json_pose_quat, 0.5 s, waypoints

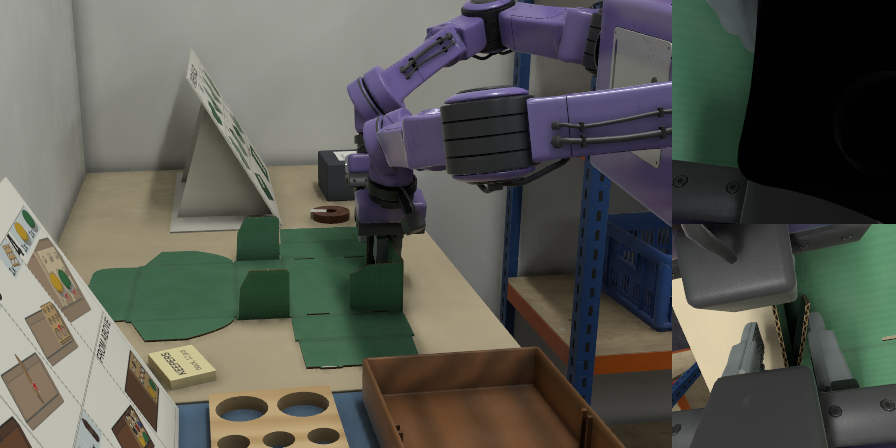R 428 -204 51, -2 25 -97, 100 7 0, 40. L 423 -143 18, 2 -26 -97, -100 -7 0, 7. Base. Camera 546 1136 484, -4 -95 -30, -100 4 0
{"right": {"position": [0.428, -0.204, 0.051], "rotation": [0.094, -0.678, -0.724, -0.088], "gripper": 0.040}, "left": {"position": [0.423, -0.143, 0.018], "rotation": [0.089, 0.726, -0.676, 0.095], "gripper": 0.007}, "base": [0.000, 0.000, 0.000]}

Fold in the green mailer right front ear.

{"right": {"position": [0.433, -0.203, 0.049], "rotation": [0.097, -0.677, -0.724, -0.091], "gripper": 0.007}, "left": {"position": [0.425, -0.143, 0.013], "rotation": [0.090, 0.723, -0.678, 0.094], "gripper": 0.000}}
